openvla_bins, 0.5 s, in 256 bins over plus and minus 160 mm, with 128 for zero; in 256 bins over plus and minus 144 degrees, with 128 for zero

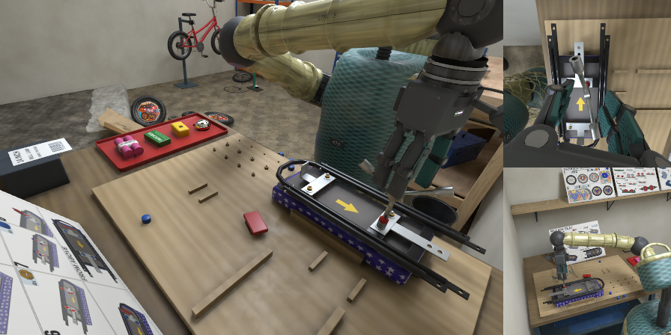R 240 14 412, -4 82 57, -89 22 -39, 54. Camera 415, 5 -83 -56

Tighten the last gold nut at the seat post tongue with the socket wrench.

127 146 140 128 128 128 122
